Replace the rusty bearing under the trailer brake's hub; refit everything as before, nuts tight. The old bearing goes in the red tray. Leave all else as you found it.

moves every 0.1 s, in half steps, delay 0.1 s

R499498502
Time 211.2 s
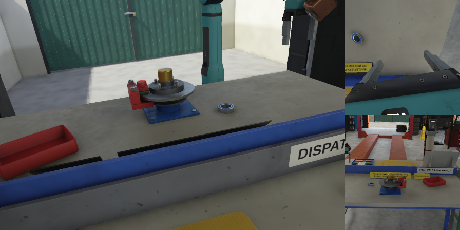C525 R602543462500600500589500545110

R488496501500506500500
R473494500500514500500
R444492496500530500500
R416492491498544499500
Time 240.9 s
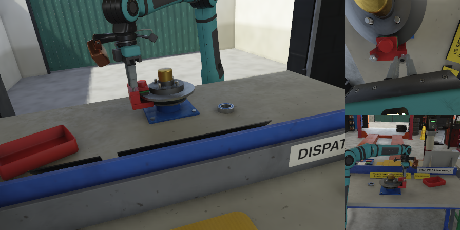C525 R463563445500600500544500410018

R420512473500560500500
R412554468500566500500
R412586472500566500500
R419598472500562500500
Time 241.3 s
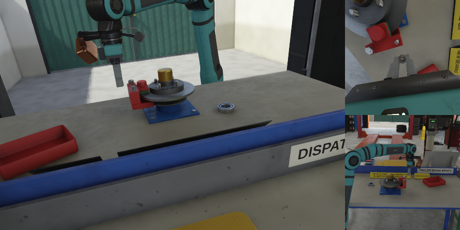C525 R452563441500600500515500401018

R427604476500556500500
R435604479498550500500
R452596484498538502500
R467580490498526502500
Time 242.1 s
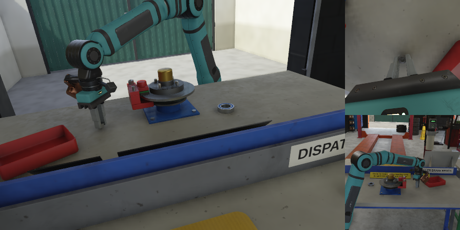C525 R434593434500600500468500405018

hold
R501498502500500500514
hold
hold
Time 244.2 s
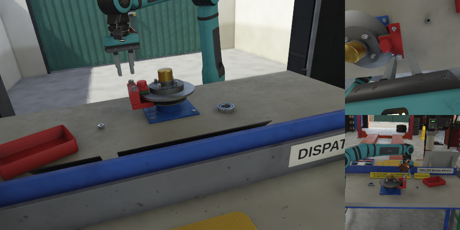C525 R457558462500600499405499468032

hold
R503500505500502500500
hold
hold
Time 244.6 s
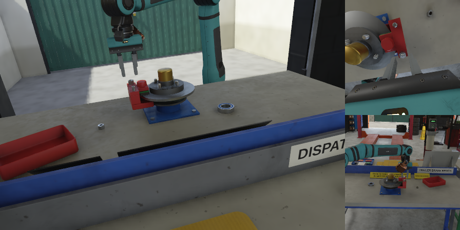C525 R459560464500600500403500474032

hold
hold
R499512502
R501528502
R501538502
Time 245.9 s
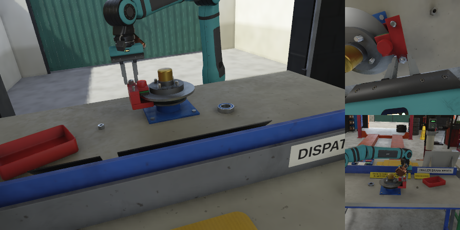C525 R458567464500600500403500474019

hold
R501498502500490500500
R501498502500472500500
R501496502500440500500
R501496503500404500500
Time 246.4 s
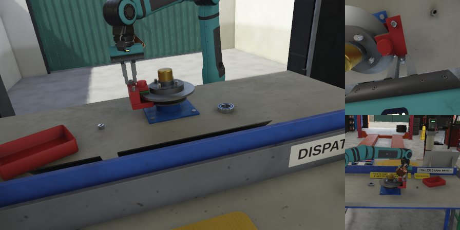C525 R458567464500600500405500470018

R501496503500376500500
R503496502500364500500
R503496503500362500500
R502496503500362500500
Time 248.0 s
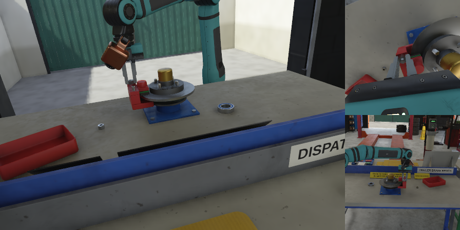C525 R459567464500600500595500531018

R501496505500362500500
R502496504500364500500
R501496504500390500500
R500496504500434500500
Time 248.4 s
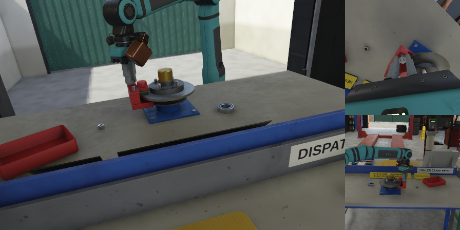C525 R459567464500600500541500591018

R501496504500474500511
hold
hold
R500498502
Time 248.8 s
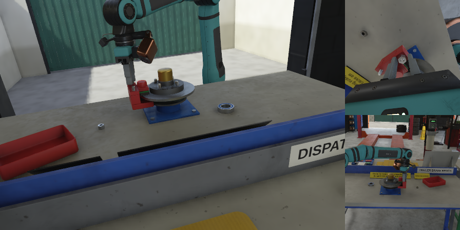C525 R459566464500600500512500599029

R500498502500524500500
R500498502500566500500
R500498502500606500500
R501498502500628500500
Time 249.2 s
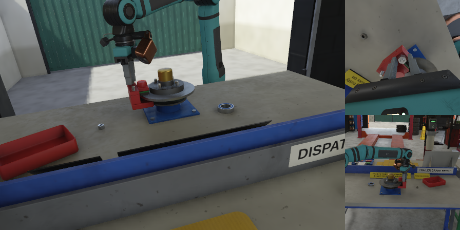C525 R459567464500600500525500597029

R502498504500632500500
R501496504498632501500
R502496504499632501500
R501496503499632502500
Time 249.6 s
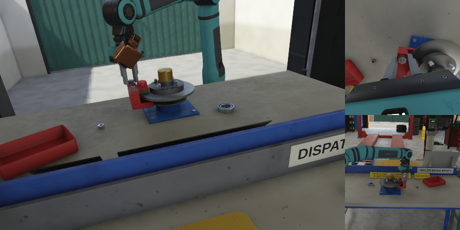C525 R459567464500600500590500543029

R501498503500632500500
R500498502500632500500
R500498502500632500500
R501498502500632500500
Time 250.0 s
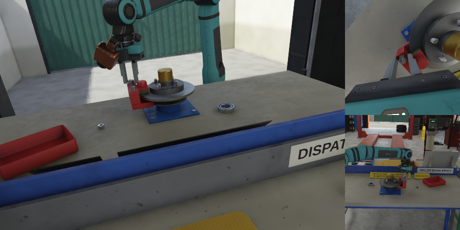C525 R459567464500600500597500474029

R501498502500632500500
R501496502500632500500
R502496501500632500500
R501496503500632500500
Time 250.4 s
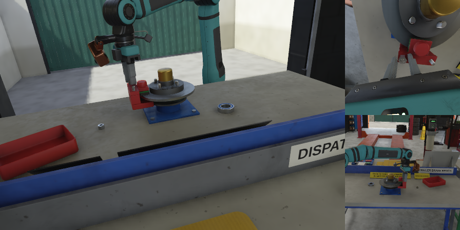C525 R458567464500600500549500413029

R501498503500632500500
R502498504502632500500
R502498502502632500500
R501498502500634500500
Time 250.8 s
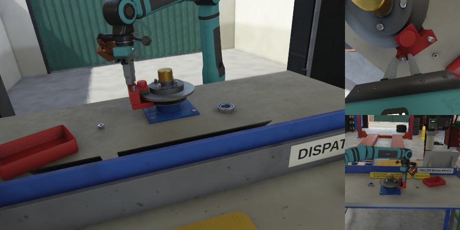C525 R459567464500600500472500404029

R501498502500622500500
R500496503500600500500
R500496503500566500500
R501498503500534500500
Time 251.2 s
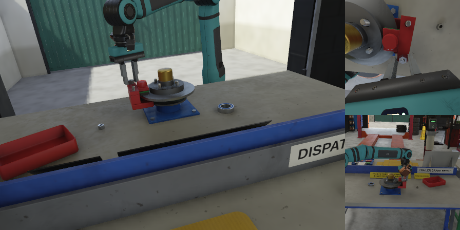C525 R459567464500600500415500448029

R501498503
hold
R501496503500500500471
hold
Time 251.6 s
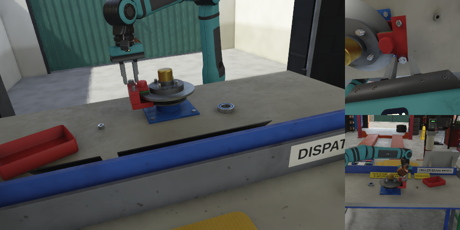C525 R459567464500600500408500461029

hold
hold
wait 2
R501496503500456500500
R501496503500412500500
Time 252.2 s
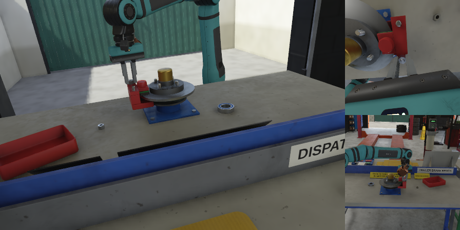C525 R458567464500600500408500461018

R501496503500376500500
R502496504500368500500
R501496504500368500500
R502496503500368500500
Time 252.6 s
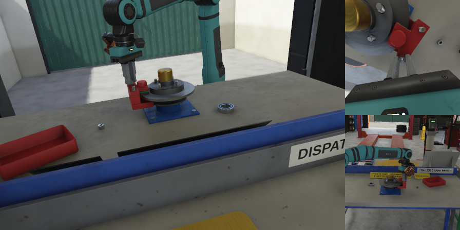C525 R458567464500600500455500411018

R501496504500368500500
R501496504500368500500
R502496504500368500500
R501496504500368500500
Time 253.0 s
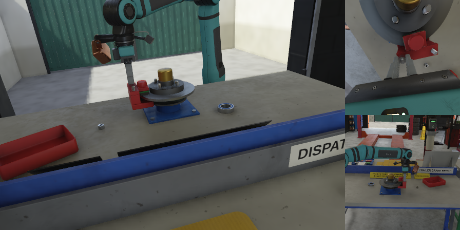C525 R458567464500600500532500405018

R501496503500368500500
R502496504500368500500
R501496504500368500500
R502496503500368500500
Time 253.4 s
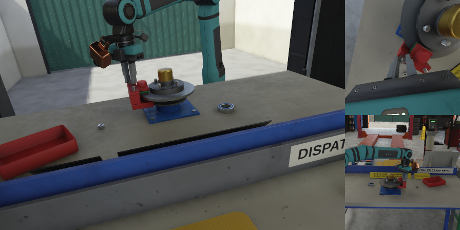C525 R458567464500600500590500457018

R501496504500368500500
R501496504500368500500
R502496504500368500500
R501496504500368500500
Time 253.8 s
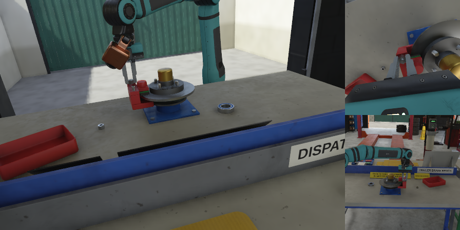C525 R458566464500600500594500534018

R501496503500368500500
R502496504500370500500
R501496504500388500500
R502496503500414500500
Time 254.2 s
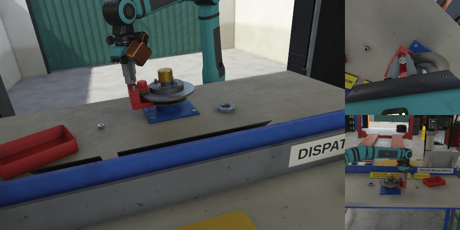C525 R458566464500600500542500591018

R501496504500450500500
R501496504500478500511
R501496504500494500500
hold
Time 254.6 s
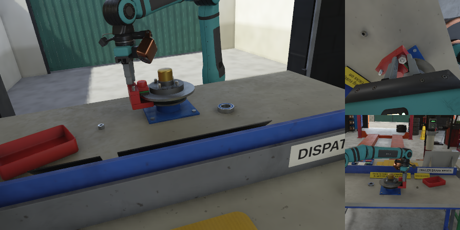C525 R459566464500600500513500599029

hold
R500498502500508500500
R502498502500544500500
R502498502500588500500
R500498502500620500500
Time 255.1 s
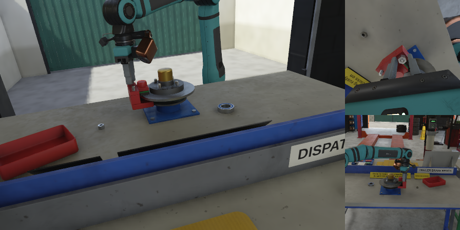C525 R458566464500600500519500598029

R501498502498630501500
R499498503498632501500
R501498504499632501500
R502496504500632500500
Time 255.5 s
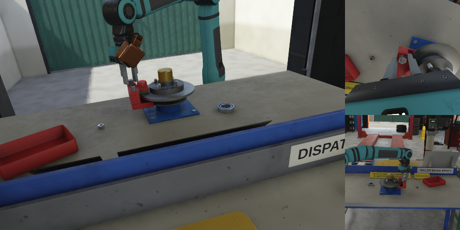C525 R458566464500600500580500560029

R501496503500632500500
R501496502500632500500
R500498502500632500500
R500498502500632500500
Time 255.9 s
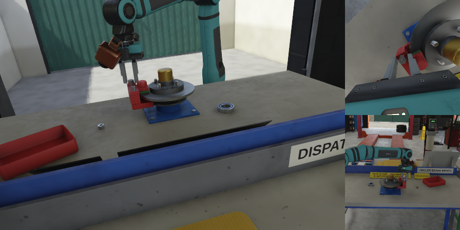C525 R458566464500600500599500484029

R501498502500632500500
R501498502500632500500
R503498503500632500500
R500496503502632501500
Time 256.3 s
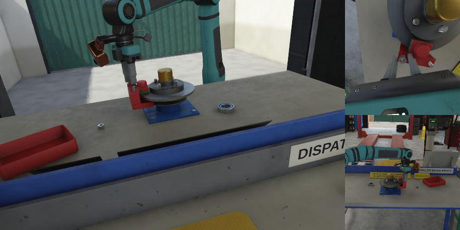C525 R458566464501600500558499418029

R501496503502632501500
R500496502500632500500
R502498502500632500500
R501498504500632500500
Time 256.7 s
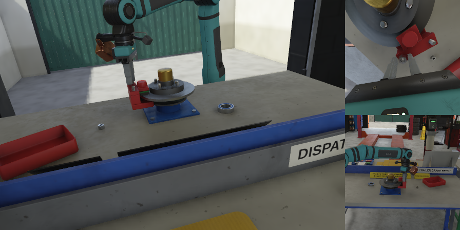C525 R458566464500600500482500402029

R501498502500630500500
R501498502500610500500
R501496501500586500500
R500496503500550500500
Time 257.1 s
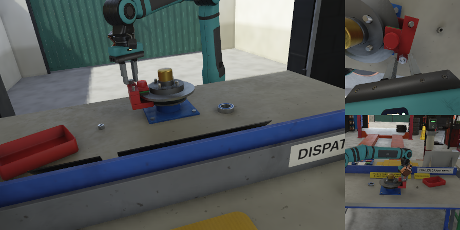C525 R459566464500600500419500442029

hold
hold
R501498503500500500471
hold
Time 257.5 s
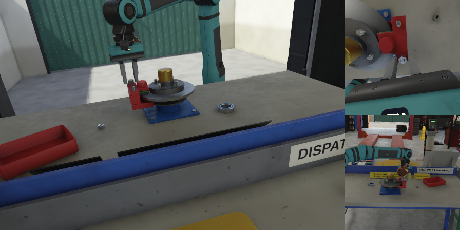C525 R458566464500600500408500461029

hold
hold
hold
hold
R501498503500456500500
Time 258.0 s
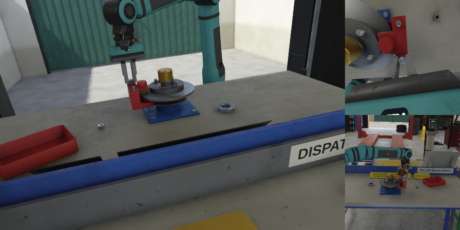C525 R458566464500600500408500461018

R501498503500412500500
R501498503500376500500
R502498504500370500500
R503498503500368500500
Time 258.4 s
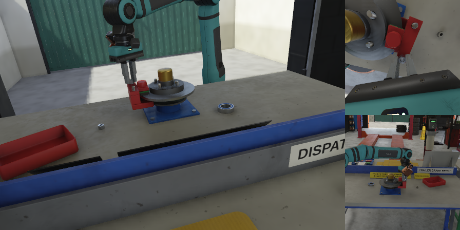C525 R458566464500600500438500421018

R502498503500368500500
R501498504500368500500
R503498504500368500500
R502498504500368500500
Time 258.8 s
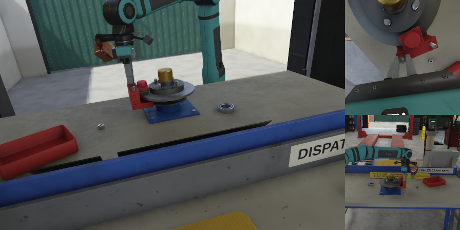C525 R458566464500600500513500401018

R501498504500368500500
R503498503500368500500
R502498504500368500500
R501498504500366500500
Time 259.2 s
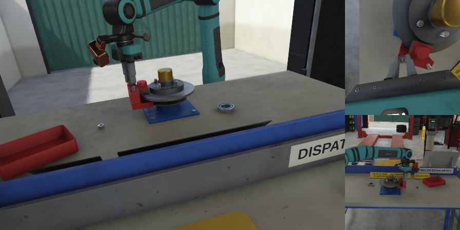C525 R458566464500600500585500448018

R502498503500366500500
R501498504500368500500
R501498504500368500500
R502498504500368500500
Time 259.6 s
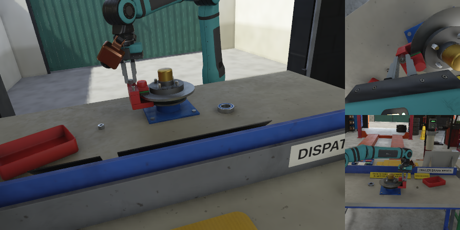C525 R458566464500600500599500515018

R501498504500368500500
R501498503500368500500
R502498504500372500500
R501498504500390500500
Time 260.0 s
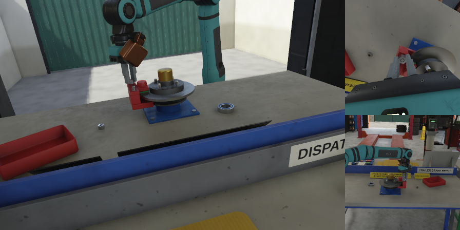C525 R459566464500600500558500581018

R502498503500414500500
R501498504500450500500
R501498504500476500510
hold
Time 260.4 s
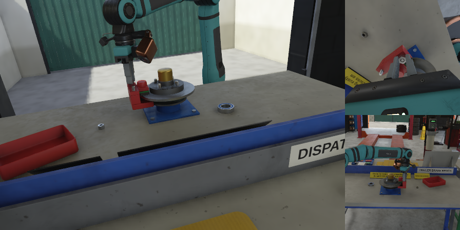C525 R459566464500600500513500599024

hold
hold
R500496502498508500500
R500496502498546500500
R500496502500588500500
